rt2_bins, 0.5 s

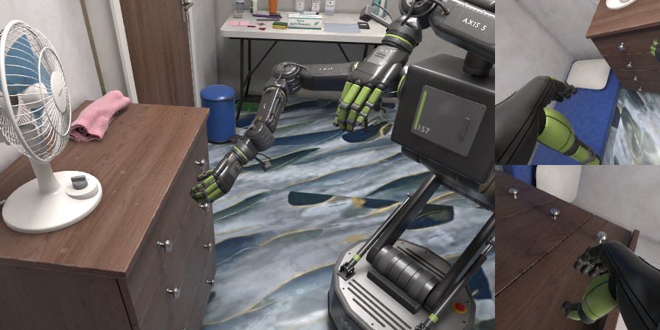R 632 -364 788, 64 -63 -43, 60 77 -24, 55, tips 14 12 124, 21 82 125, 4 82 125, -13 83 122, -27 84 109. L 425 -34 1093, 0 0 -100, -100 0 0, 96, tips 15 12 123, 21 -106 124, 4 -106 125, -13 -107 122, -28 -104 102. Camera 1019 382 1445, -49 -66 -57, -80 60 0

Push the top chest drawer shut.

0 96 160 135 128 128 128 61 128 124 128 128 132 128 128 131 128 128 131 129 127 133 127 128 128 128 128 128 128 0 128 128 128 128 128 128 128 128 128 128 128 128 128 128 128
